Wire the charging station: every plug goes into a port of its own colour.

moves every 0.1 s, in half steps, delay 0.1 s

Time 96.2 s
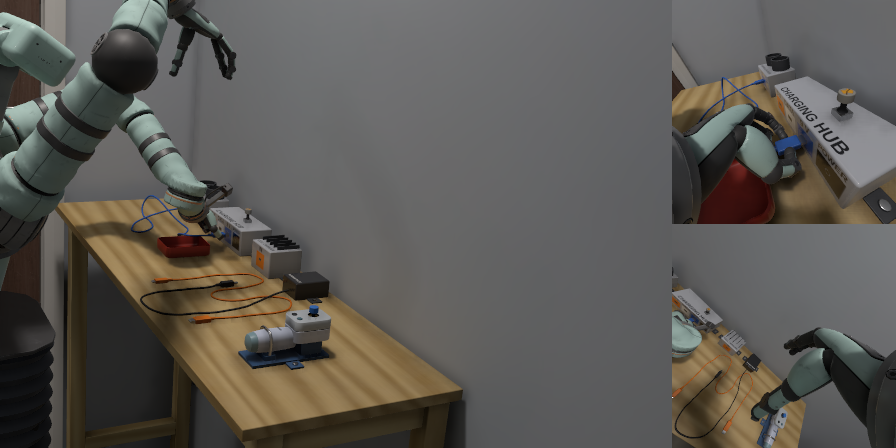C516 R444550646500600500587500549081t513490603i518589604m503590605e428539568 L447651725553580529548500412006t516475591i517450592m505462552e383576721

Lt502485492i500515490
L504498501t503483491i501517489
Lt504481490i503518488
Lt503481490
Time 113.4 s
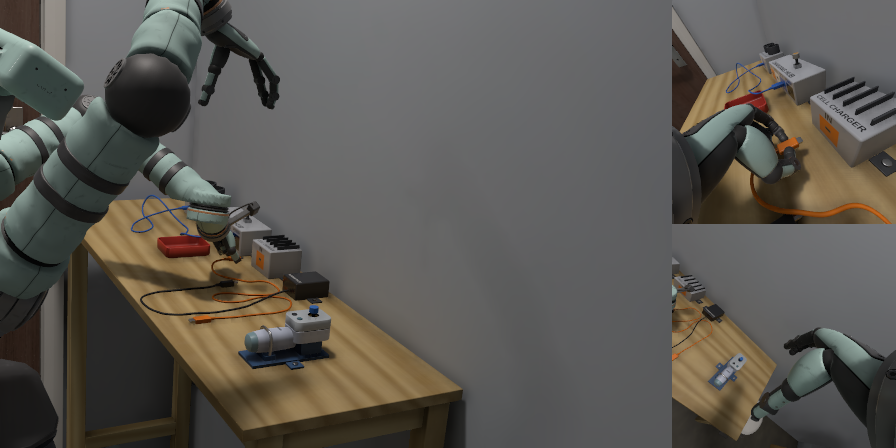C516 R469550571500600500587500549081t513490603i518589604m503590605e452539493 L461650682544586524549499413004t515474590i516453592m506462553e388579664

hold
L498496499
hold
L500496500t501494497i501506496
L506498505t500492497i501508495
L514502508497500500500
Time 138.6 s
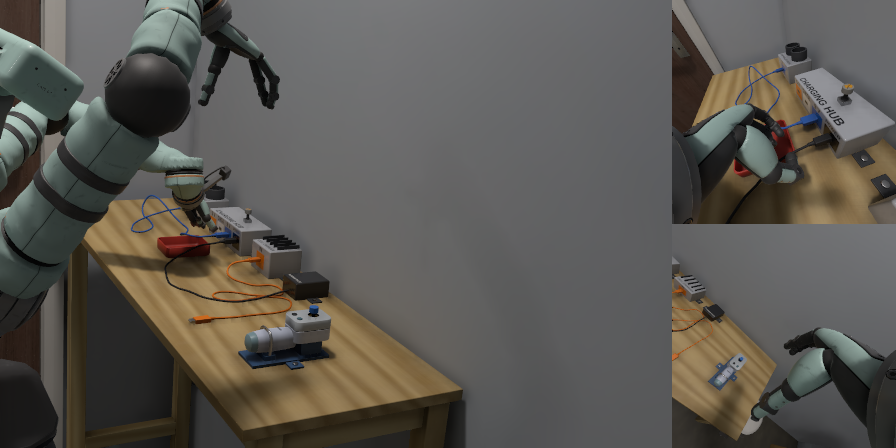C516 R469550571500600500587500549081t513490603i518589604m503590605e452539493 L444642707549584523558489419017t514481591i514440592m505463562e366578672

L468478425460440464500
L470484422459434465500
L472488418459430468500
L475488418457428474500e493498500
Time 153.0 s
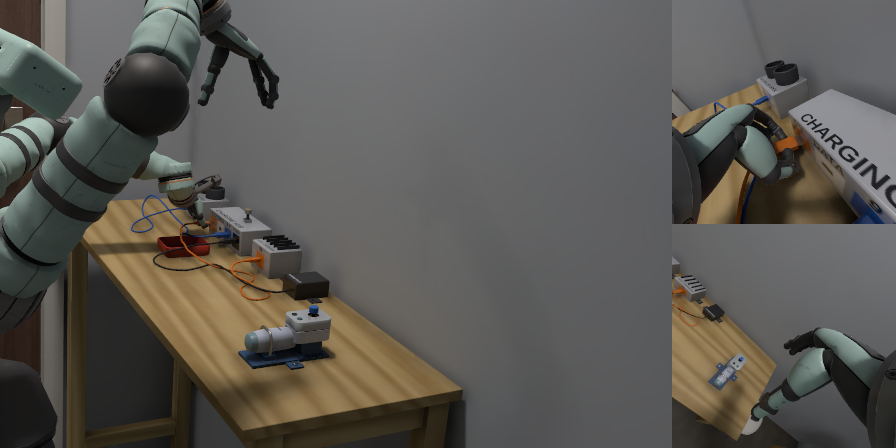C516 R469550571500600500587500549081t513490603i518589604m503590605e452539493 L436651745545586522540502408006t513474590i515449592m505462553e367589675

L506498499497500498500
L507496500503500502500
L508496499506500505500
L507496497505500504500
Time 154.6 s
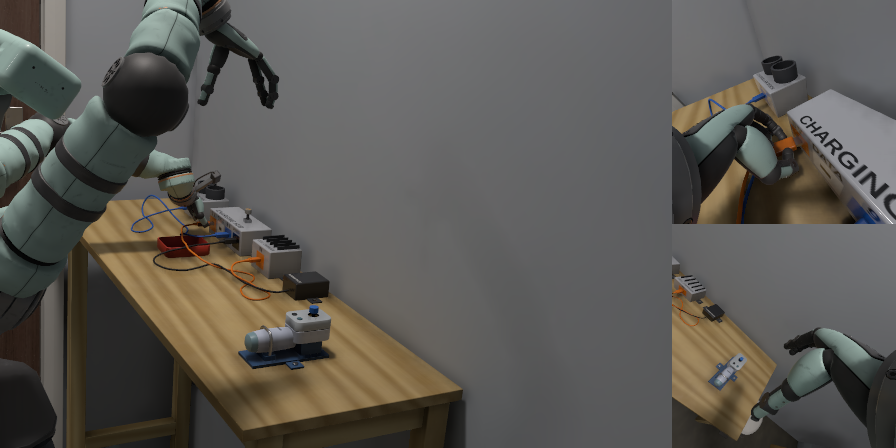C516 R469550571500600500587500549081t513490603i518589604m503590605e452540493 L437651746548586518539498408005t513474591i515449592m505462553e367590675

hold
hold
hold
hold
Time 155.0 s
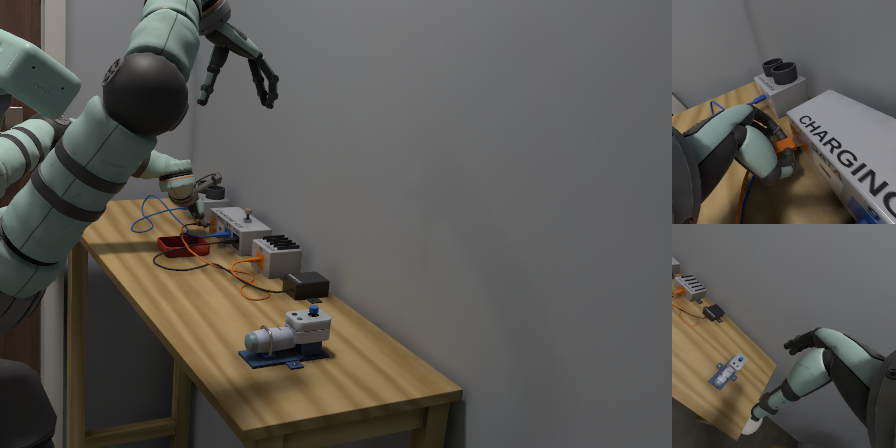C516 R469550571500600500587500549081t513490603i518589604m503590605e452539493 L437651746546586521539501408005t513474591i515449592m505462553e368590675

hold
hold
L504496498
L501496498500500500500
L501496498500496500500
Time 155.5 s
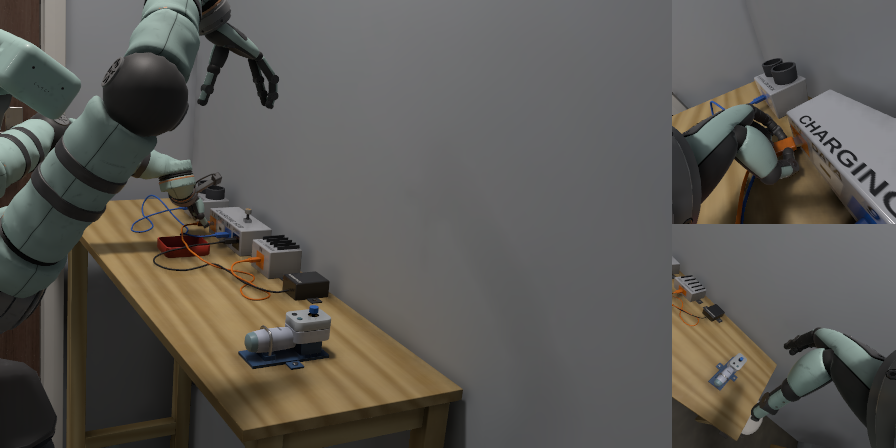C516 R469550571500600500587500549081t513490603i518589604m503590605e452540493 L437651746546586521539501408005t514474591i515449592m505462553e367590675

L500496500500494500500
L500496500500490500500
L501498498500486500500e525498493
L501496498500486500500
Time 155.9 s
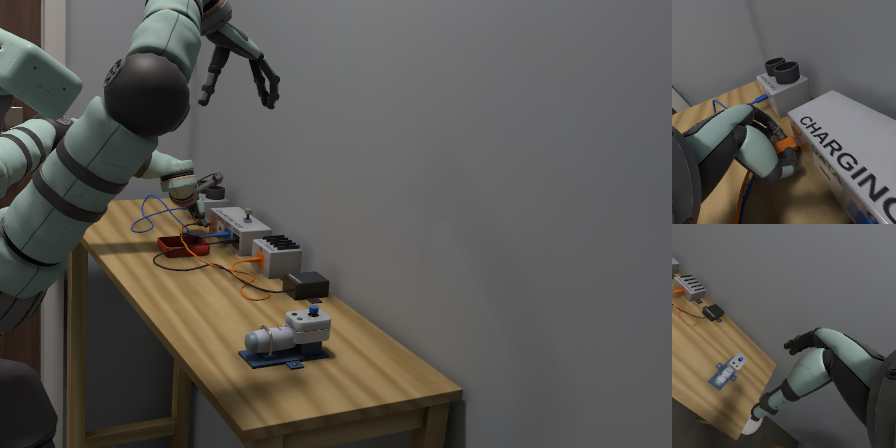C516 R469550571500600500587500549081t513490603i518589604m503590605e452539493 L437651746545586522543501410006t515474591i515449592m505462553e368590675

L504496498500486500500
L504496498500486500500
L506496499500488500500
hold
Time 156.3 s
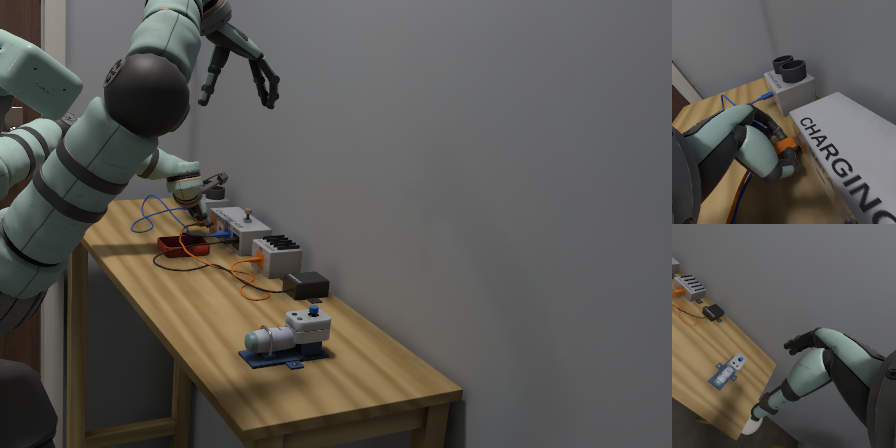C516 R469550571500600500587500549081t513490603i518589604m503590605e452539493 L437651746543586527552501415006t515474591i515449592m505462553e372589673

L504498501
L504498501
hold
hold
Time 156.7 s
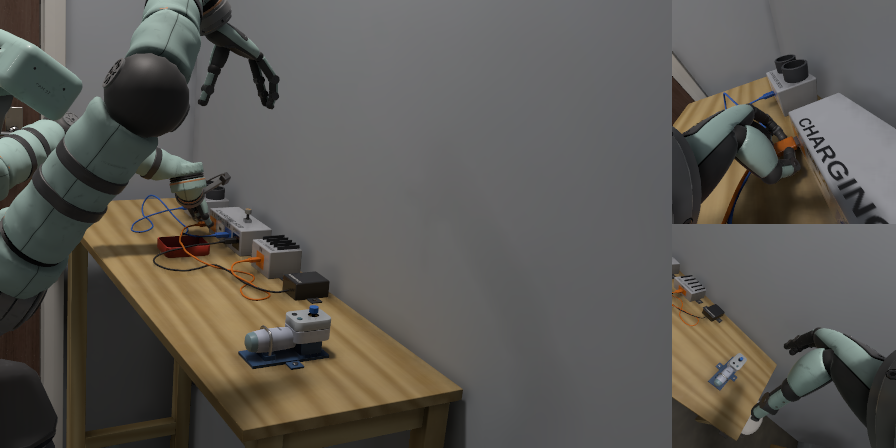C516 R469550571500600500587500549081t513490603i518589604m503590605e452539493 L437651746542586528555501416006t515474591i515449592m505462553e374589673

hold
L503496500
Lt504482490i504517489
L501496498t501495498i501505498
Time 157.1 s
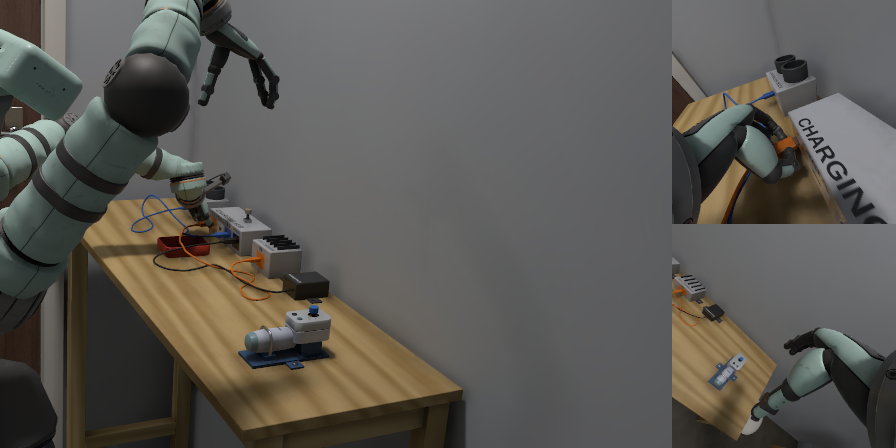C516 R469550571500600500587500549081t513490603i518589604m503590605e452540493 L437651746542586528555501416006t515474591i515449592m505462553e374589673

L498496499t500501500i500499500
L498498499t500502500i500498500
L495498496t500502500i500497500
L487496491500504500500t500503500i500497500
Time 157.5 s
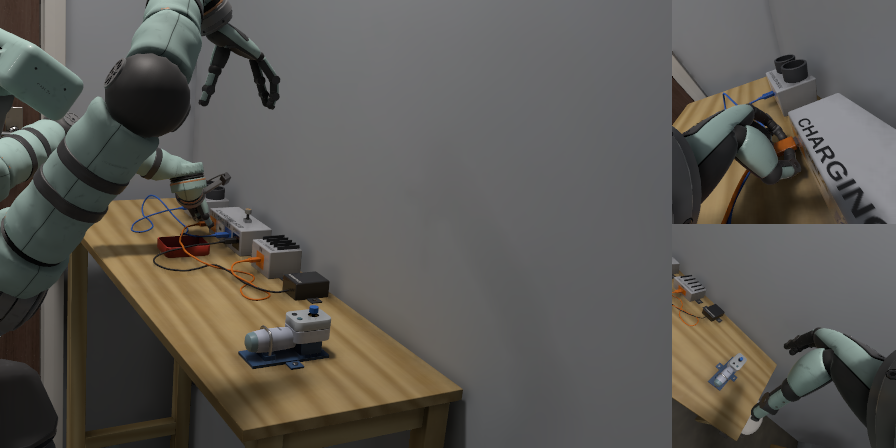C516 R469550571500600500587500549081t513490603i518589604m503590605e452539493 L437651746542586528555501416008t515475591i515448592m505462553e373589673

L479496488500506500500t499507500i499493500m500501502
L475498484498508499500t499505500m500500505
L477498484497508500500t499502500i499496499m500500506
L485496489t500499500i500499499m500500505
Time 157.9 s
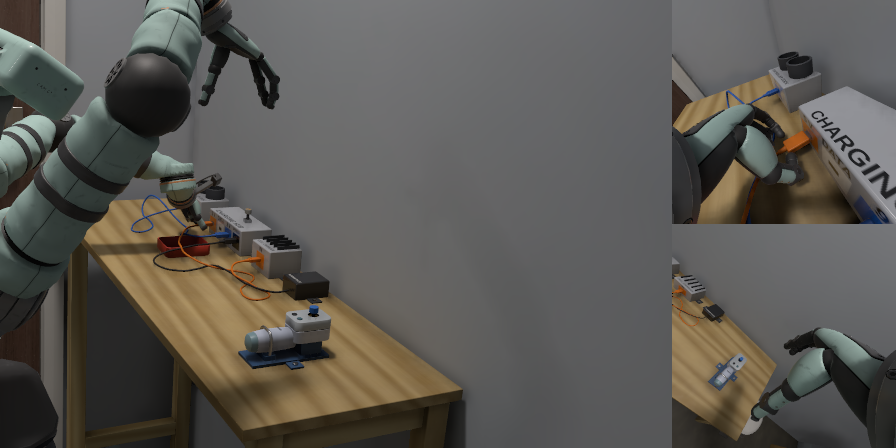C516 R469550571500600500587500549081t513490603i518589604m503590605e452539493 L433652744544586525550500414017t514482591i514441592m505463556e368587674

L492496494500502500500m500500504
Lm500501503
L498496496
Lm500500502
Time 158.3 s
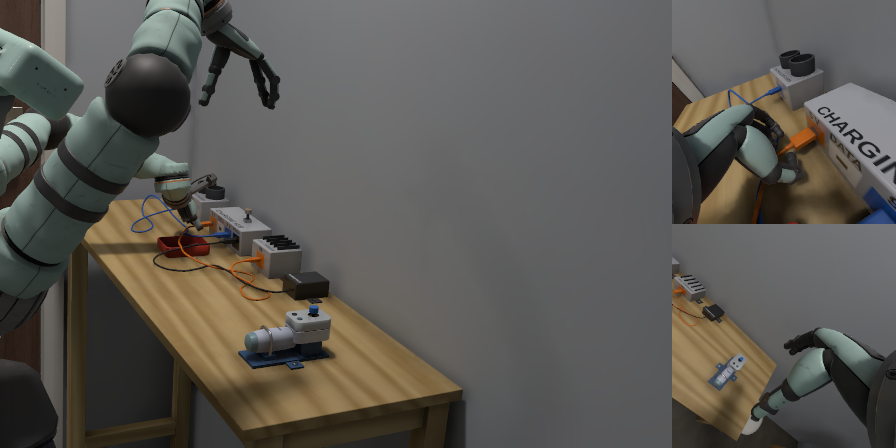C516 R469550571500600500587500549081t513490603i518589604m503590605e452539493 L432652743544587524549500413016t514480591i514441591m505464561e365587675

hold
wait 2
L502496494t500496500i500504500
L504498491t501495500i501505500
Li501505500
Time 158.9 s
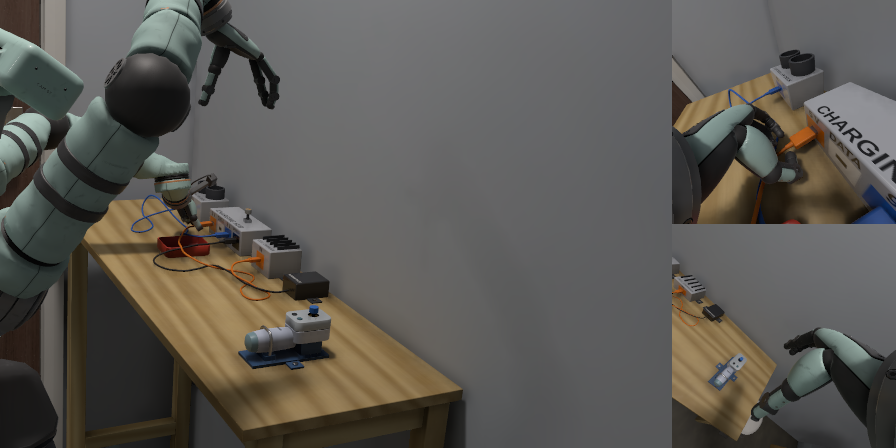C516 R469550571500600500587500549081t513490603i518589604m503590605e452539493 L432652742544587524549500413013t514479591i514443592m505463563e365586674

Li500505500
Li500505500
Lt500498500i501505500
Lt500498500i501505500
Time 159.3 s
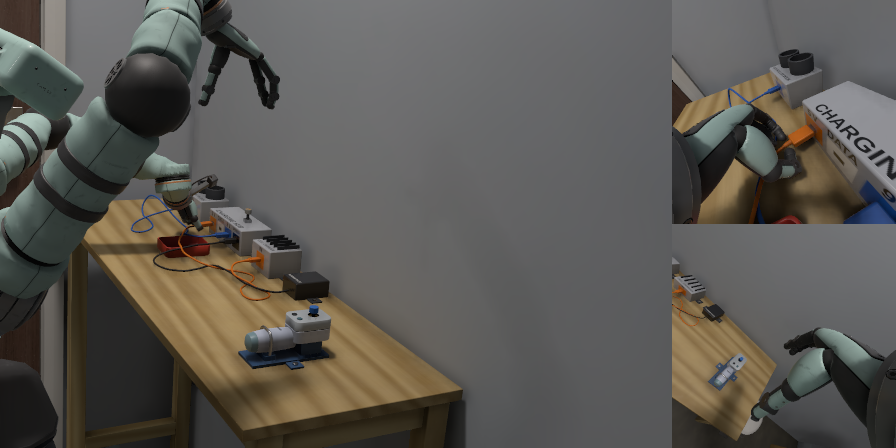C516 R469550571500600500587500549081t513490603i518589604m503590605e452539492 L432652742544587524549500413006t515475591i515449592m505463563e365586674

Lt500497500i501505500
L499494502t500497500i500505500
L501492506t499496500i500505500
L505492504t500500499i500500499
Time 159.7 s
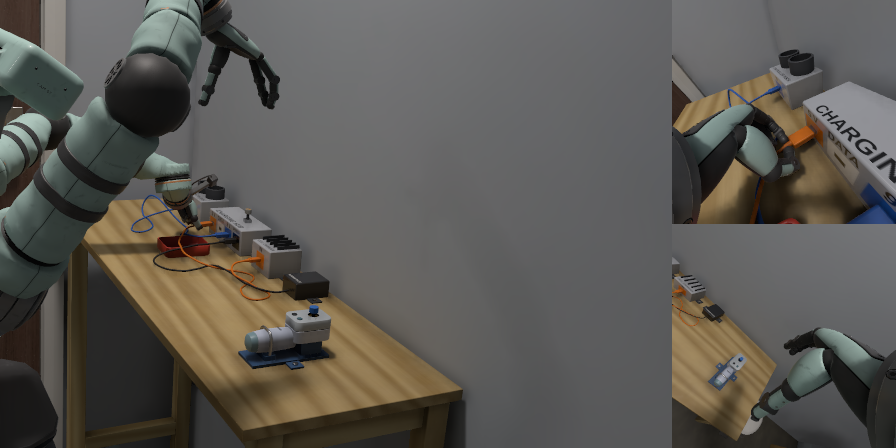C516 R469550571500600500587500549081t513490603i518589604m503590605e452539493 L432652743544587524549500413001t515472591i516454592m505463563e365587674

L510494503t501497498i501504498m500500499
L515496503t501493497i501507497m500500497
L516494504t501492496i501508496
L518496503m500500497
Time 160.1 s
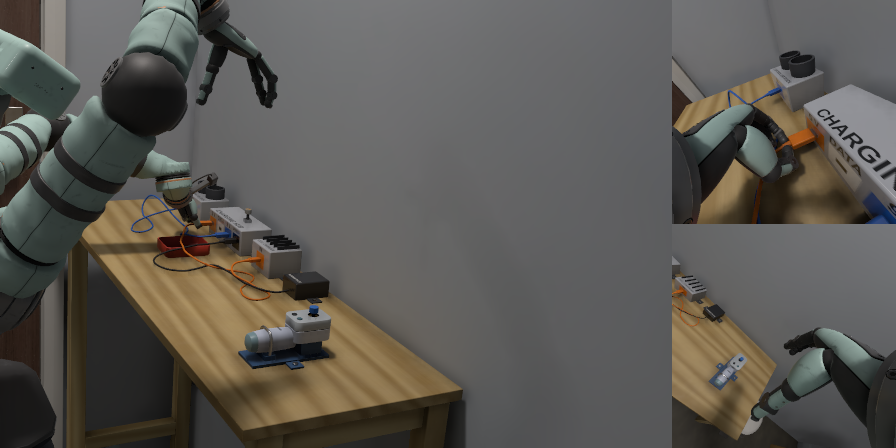C516 R468550571500600500587500549081t513490603i518589604m503590605e452540493 L432651744544587524549500413000t514470590i516456591m505463561e366587674

L514498501m500500497
hold
Lm500500497
hold
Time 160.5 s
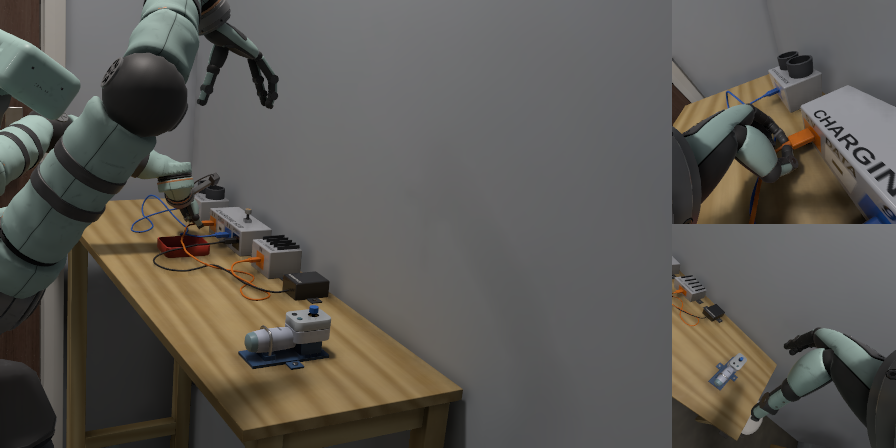C516 R468550571500600500587500549081t513490603i518589604m503590605e452540493 L433652744544587525549500413000t514470590i516456590m505463557e367588674

hold
L507496497t501495498i501504498m500500499
L500496497t500502501i499495501m500500502
L495496496t500511501i498484501
L495494496t499513501i497481501m500500506
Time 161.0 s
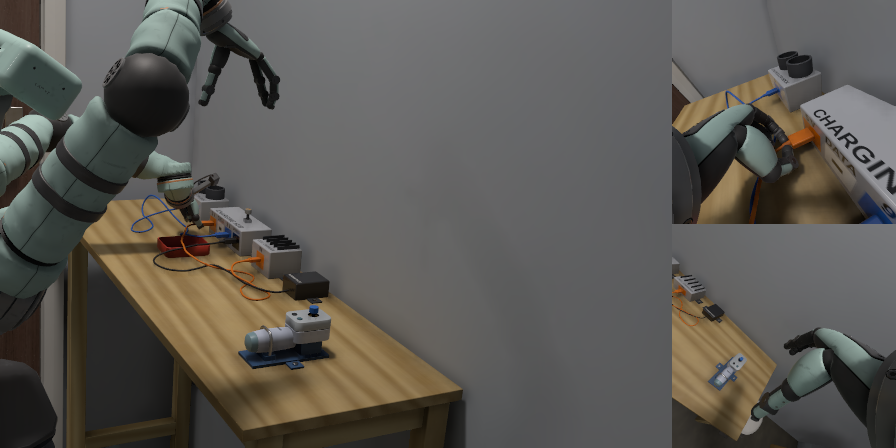C516 R469550571500600500587500549081t513490603i518589604m503590605e452540493 L433652744544586524549500413000t514471590i516454590m505463557e367587674

L492490497t500512499i498482500
L491484496t500508500i499492500m500500504
L489474492t500503500i500498500
L488464486
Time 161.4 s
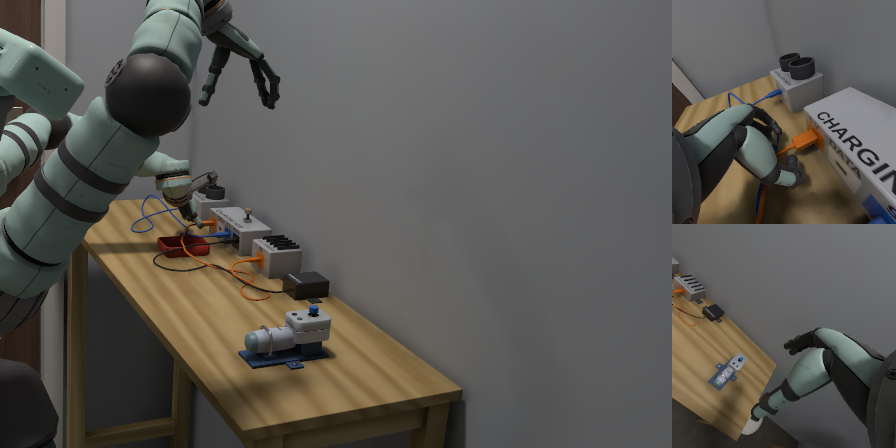C516 R469550571500600500587500549081t513490603i518589604m503590605e452539492 L432650744544587524549500413023t514485590i513435591m505463562e365586674

L498454479500502500500i500501500
L513448472
L536446464500504500500
L559448459500506500500
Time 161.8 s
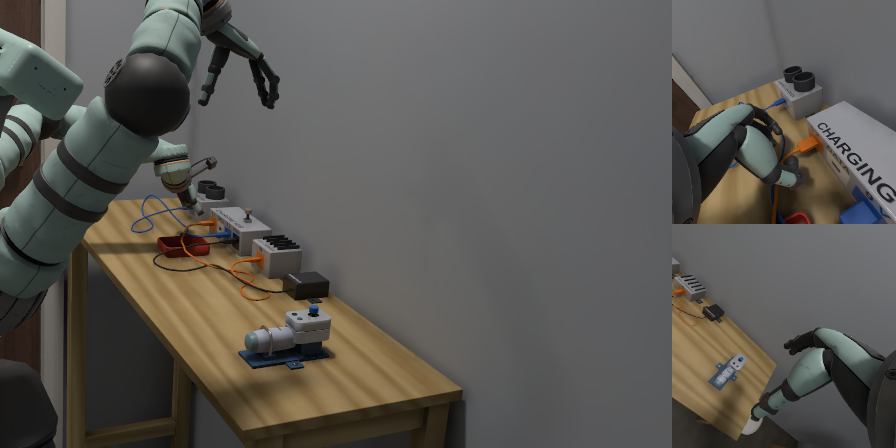C516 R469550571500600500587500549081t513490603i518589604m503590605e452539492 L433640739544586524548500412023t514485590i513436591m505463562e361582674

L576448456500506500500
L587450454500506500500
L582460458502506501500
L570470462502506501500
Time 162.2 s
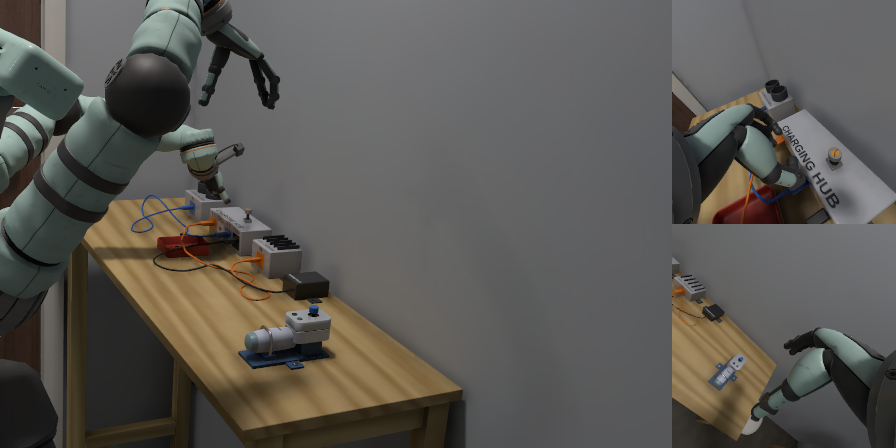C516 R469550571500600500587500549081t513490603i518589604m503590605e452539493 L450630730545587521544500410023t514485590i513436591m505463562e371578671

L551484470500506500500
L534496480
L517502490
L504504495
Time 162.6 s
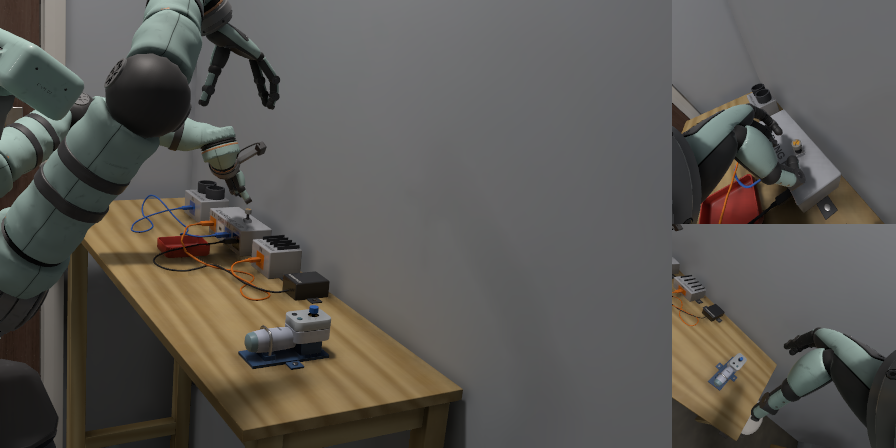C516 R469550571500600500587500549081t513490603i518589604m503590605e452539493 L461628724545587520541500409023t514485590i513436591m505463562e381578667

hold
L498500496
hold
hold
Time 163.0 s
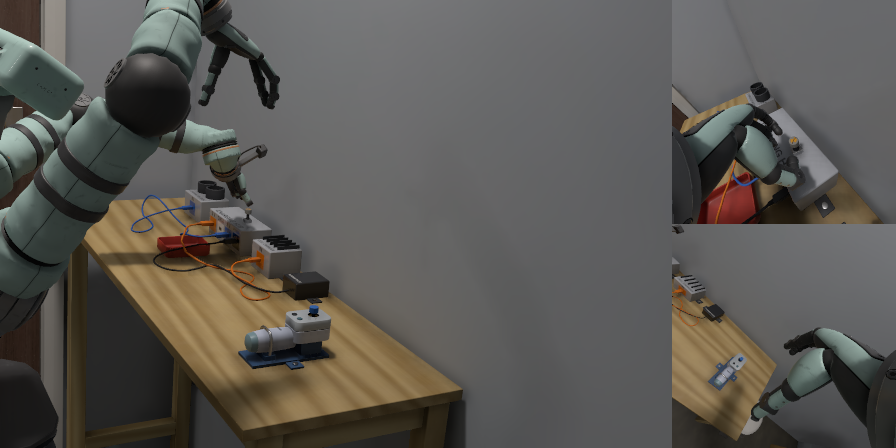C516 R469550571500600500587500549081t513490603i518589604m503590605e452539492 L461630724545587520541500409023t514485590i513436591m505463562e382578667

hold
L501500506500504500500
L502506514501506498500
L502516521501508498500
L502522524500508500500
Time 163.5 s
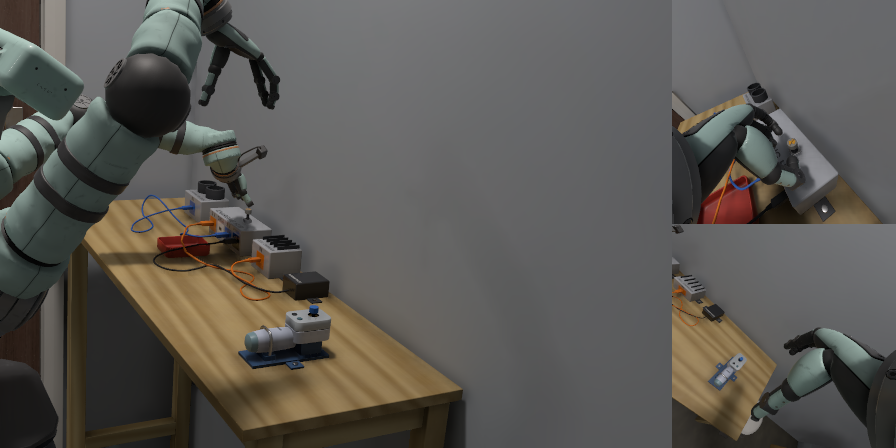C516 R469550571500600500587500549081t513490603i518589604m503590605e452539492 L462631726546587519538500408023t514485590i513436591m505463562e382580668

L501530516500506500500
L499536504
L498534499
L500526497
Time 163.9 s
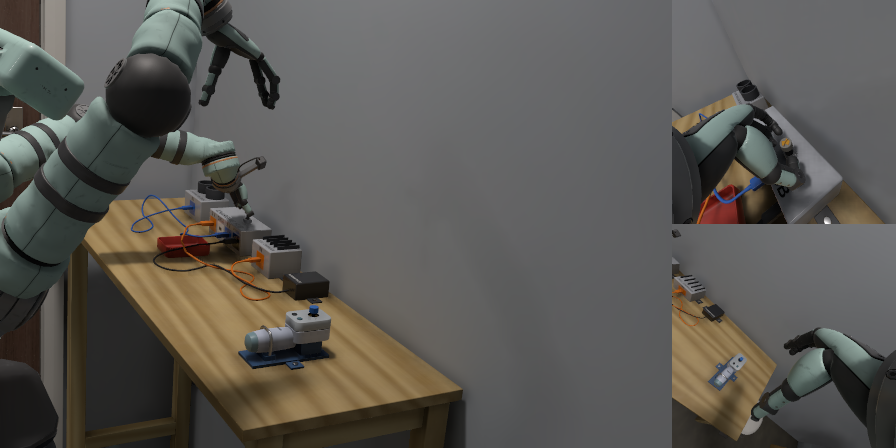C516 R469550571500600500587500549081t513490603i518589604m503590605e452539492 L463638730547587517534500406023t514485590i513436591m505463562e383585669

L498516496
L498508496
L498502496
hold
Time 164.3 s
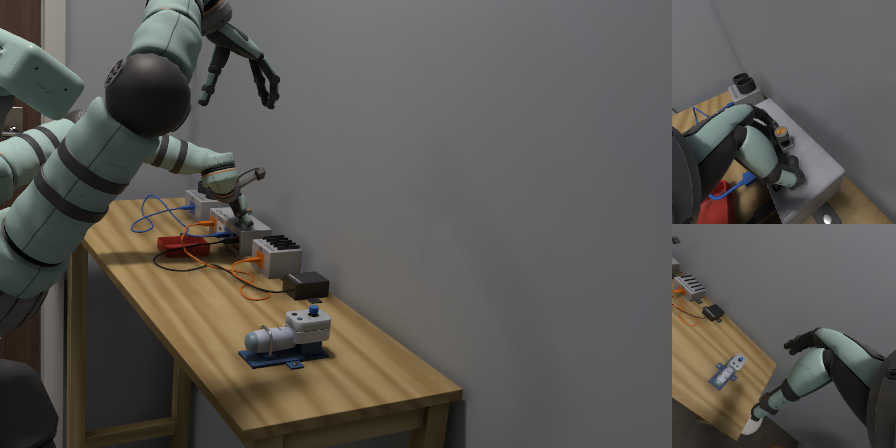C516 R469550571500600500587500549081t513490603i518589604m503590605e452539492 L463643730547586517534500406023t514485590i514436591m505463562e384587669

hold
Lt499498500
Lt500496500
hold
L498502499
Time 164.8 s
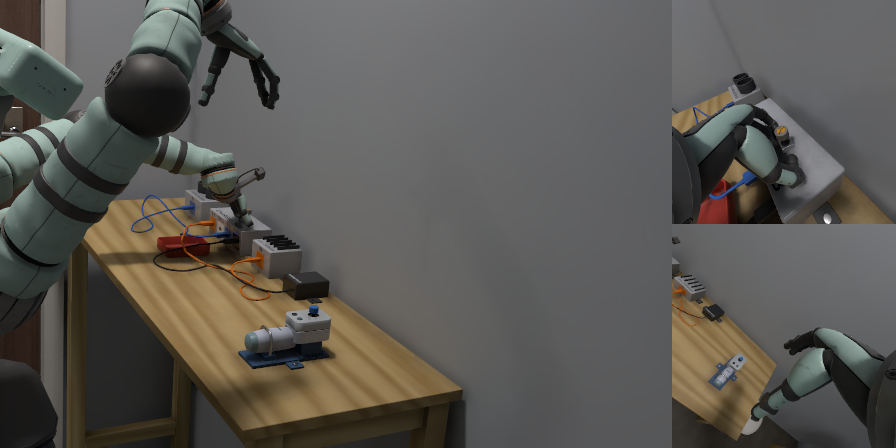C516 R469550571500600500587500549081t513490603i518589604m503590605e452539493 L463643730547586517534500406021t514483590i514436591m505463562e384587669

Lt500497500
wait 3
Lt499498501
hold
hold
Lt500498500
hold
Lt499501499i500501500
Lt499499499i500504500m500500498
Lt499496498i500507499m500500497
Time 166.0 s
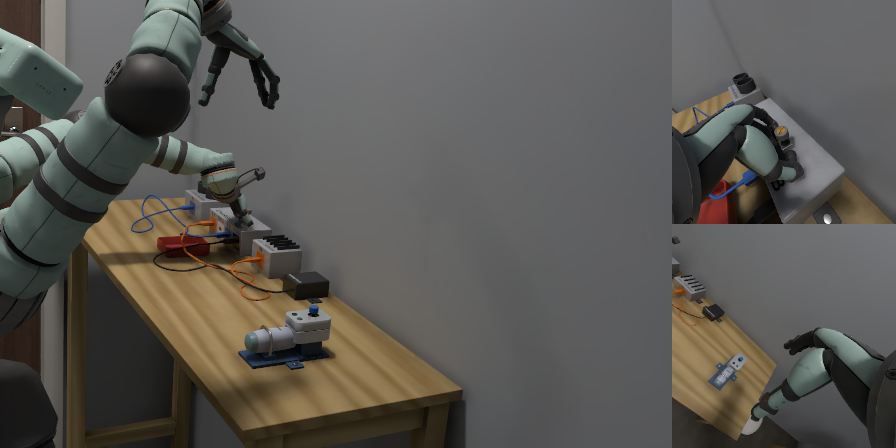C516 R469550571500600500587500549081t513490603i518589604m503590605e452539493 L463643730547586517534500406016t515479590i514436591m505463562e384587669

Lt500495499i501507499
Lt500495499i501507499m500500497
hold
Lt500497500i500504500m500500497
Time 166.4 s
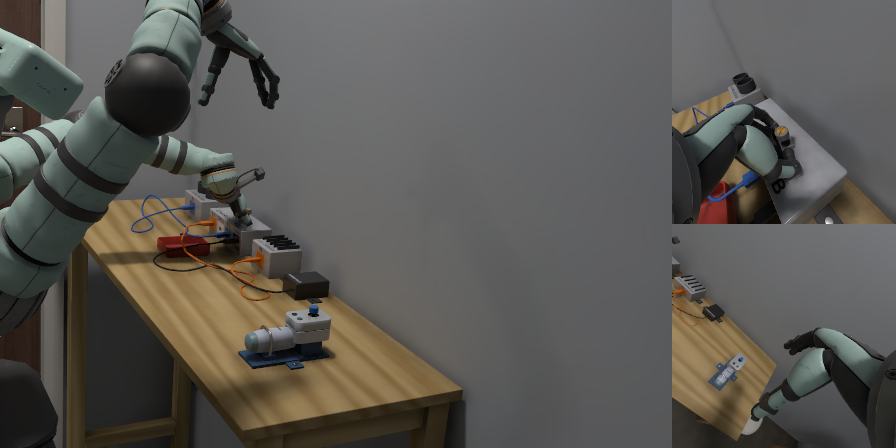C516 R469550571500600500587500549081t513490603i518589604m503590605e452539493 L463643730547586517534500406009t515474588i515442590m505463559e384587669

Lt500497500i500504500
Lt500497500m500500497
Lt500496499i500504499
Lt500495499i500504499m500500498
Lm500500498
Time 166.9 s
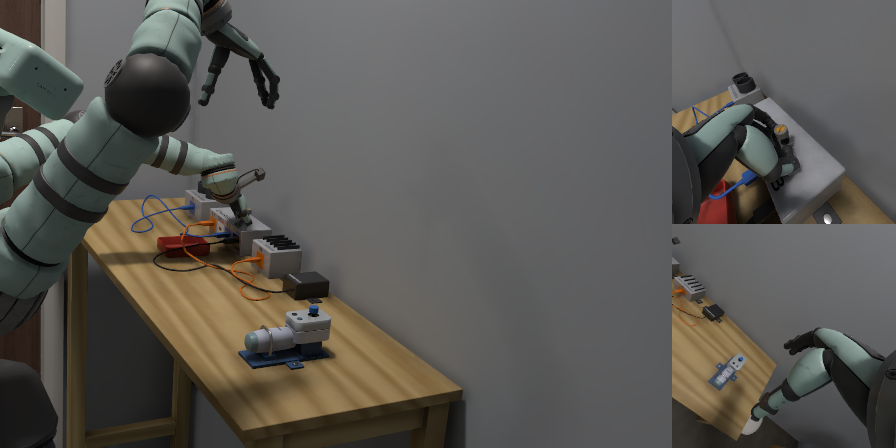C516 R469550571500600500587500549081t513490603i518589604m503590605e452539493 L463643730547586517534500406004t515471589i515446590m505463555e384587669

Li501505499m500499498
Lt500495498
Li501506498
L500498497
L498490496
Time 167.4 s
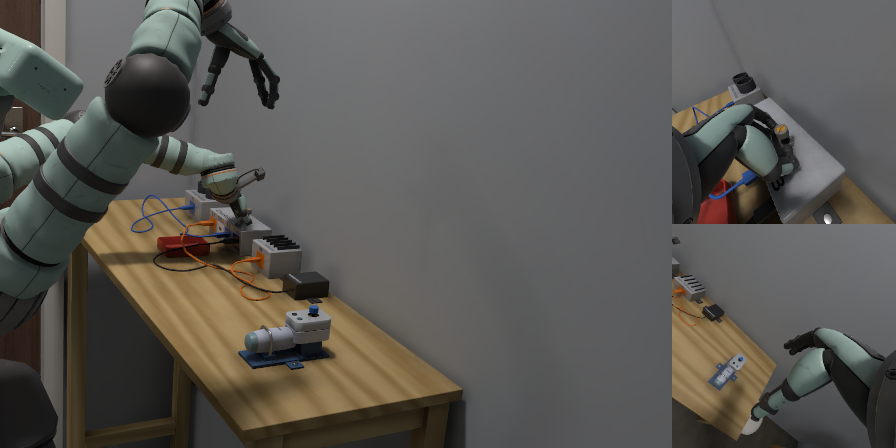C516 R469550571500600500587500549081t513490603i518589604m503590605e452539493 L463643730547586517534500406004t515471589i515446590m505462553e384587669

L493480493498498499500
L477468484496490499500t500497499i500504499
L458464470493480500500t500499500i500502500e478462499
L436470452491470499500m500500501e468456499
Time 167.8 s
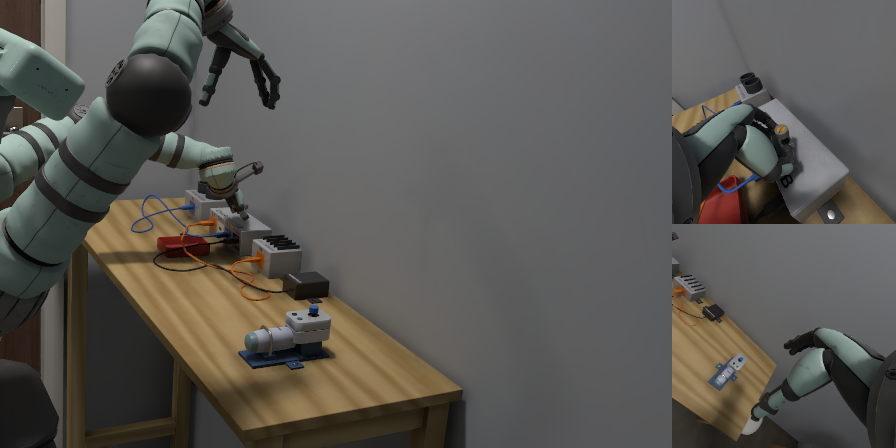C516 R469550571500600500587500549081t513490603i518589604m503590605e452539493 L459639728547587518539498408004t515471589i515446591m505462553e381584669

L418480439490460500500t500497499i500503499
L410490433489454502500i501504498
L412496431490452503500t501496498i501505498m500500499
L412500431495452504500t501495498
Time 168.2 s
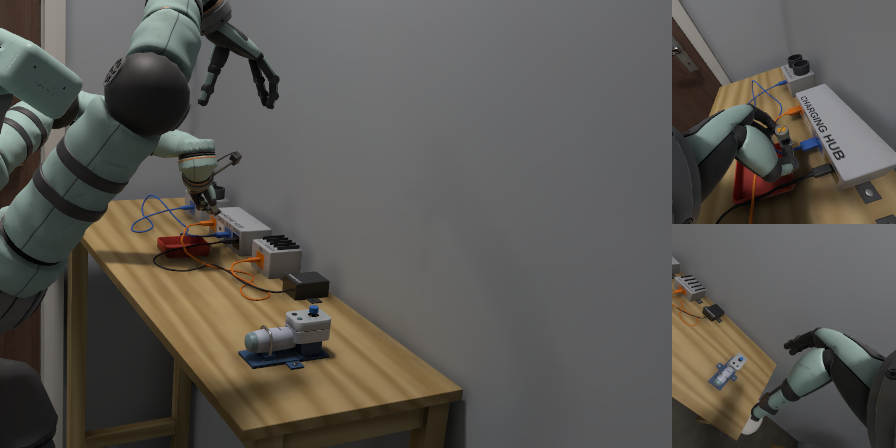C516 R469550571500600500587500549081t513490603i518589604m503590605e452539492 L442636715541588525565491425004t515471590i515446591m505462554e371575669

L412502431496452505500t501494497i501506497
L412506431501452506500
L410510433503452507500t501493497
L412514434505454506500
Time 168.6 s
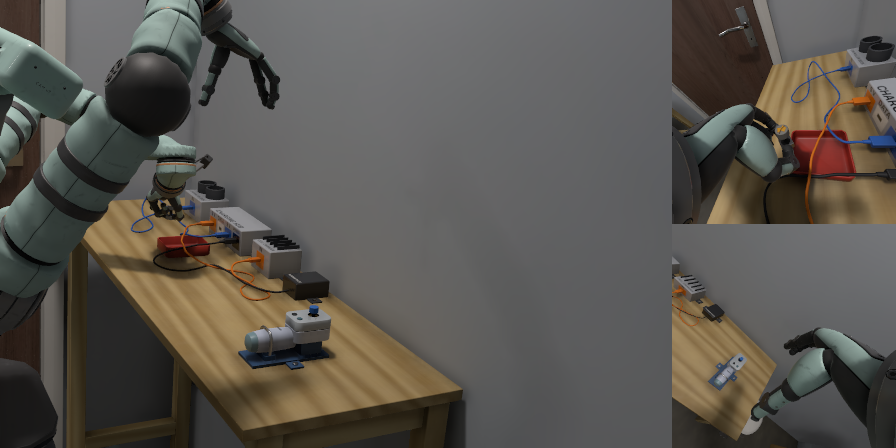C516 R469550571500600500587500549081t513490603i518589604m503590605e452539492 L422637700528588537588493452004t515471589i515446591m505462552e363570669

L418520436507456507500
L434530448507466507500
L453542463505476506500
L475552480502486504500
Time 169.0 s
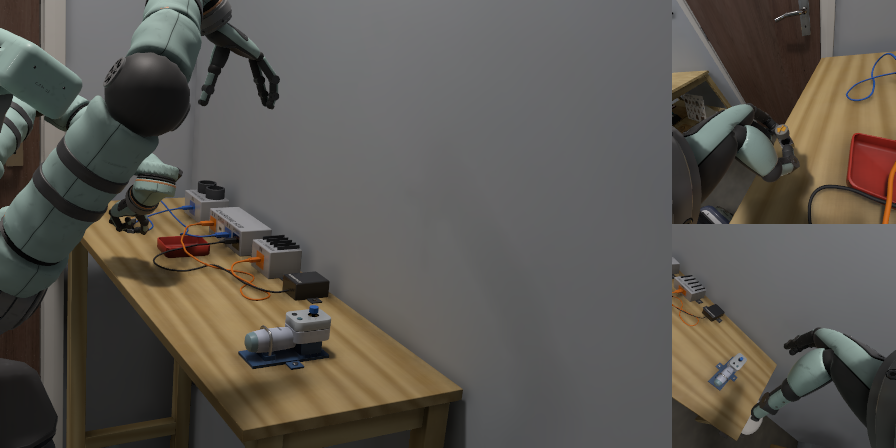C516 R469550571500600500587500549081t513490603i518589604m503590605e452539492 L405643689512587548598498478004t515471590i515446591m505462552e360570669

L491556491500494503500t500495498i501505498
L496550495
L497540498
L498524499
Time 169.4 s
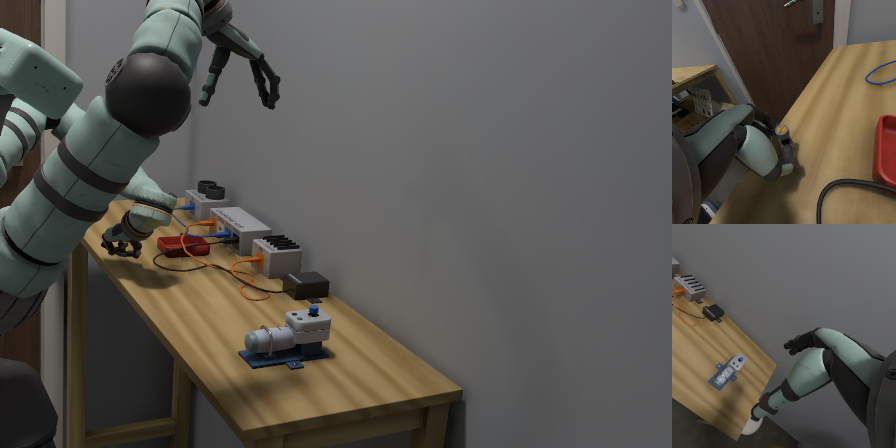C516 R469550571500600500587500549081t513490603i518589604m503590605e452539492 L403656687508587549599500483004t515471590i515446591m505462552e365576671

L500508497t500498499i500502499
Li500503499m500500501
Lt500497499
Lt500496499i500504499
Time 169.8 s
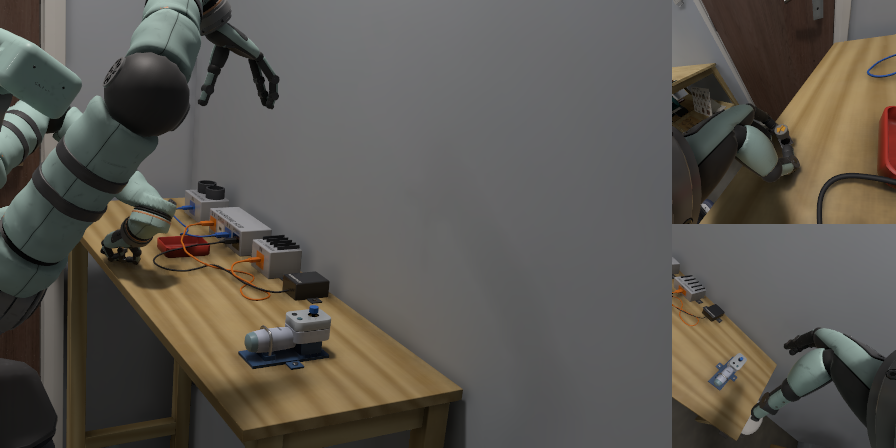C516 R469550571500600500587500549081t513490603i518589604m503590605e452539492 L403658687509587549599500483004t515471589i515446590m505462553e366578672

Lt500495498i501505498
Lt500496499i501504499
L498498499t500499500i500501500
L497498500t500501500i500499500
Lt500502500
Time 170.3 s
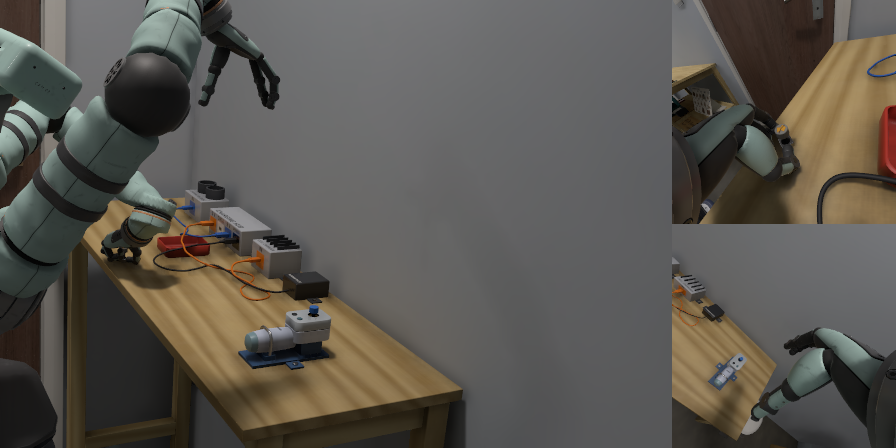C516 R469550571500600500587500549081t513490603i518589604m503590605e452539493 L403658687509587549599500483004t515471589i515446590m505462553e366578672

Lt500502500i500498500
Lt499503500i499497500
L498496499t499508502i499493501m500500501
L498492499t498513502i498489501m500501504
L498488499t498514502i498488501m500501506
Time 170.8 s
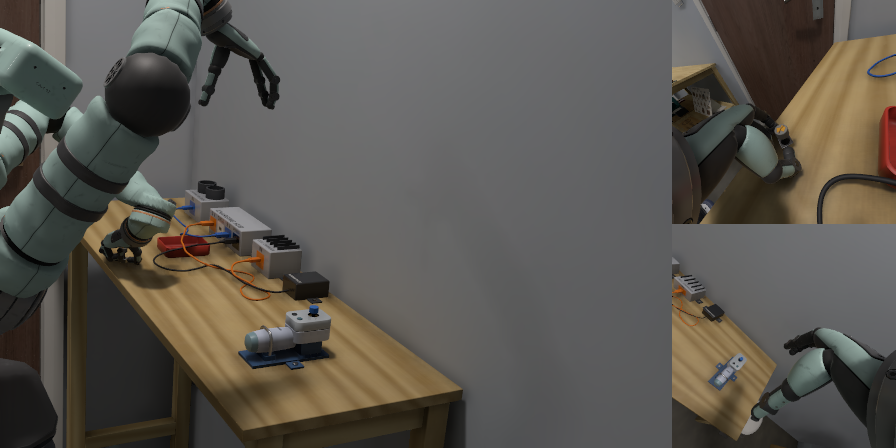C516 R469550571500600500587500549081t513490603i518589604m503590605e452539492 L403658687509587549599500483012t515476590i514441590m505462554e366578672

L500478500t498511500i499494501m500501506
L498468499t499503499i500501500m500500505
L498458496t500498499
L500452497t501497500
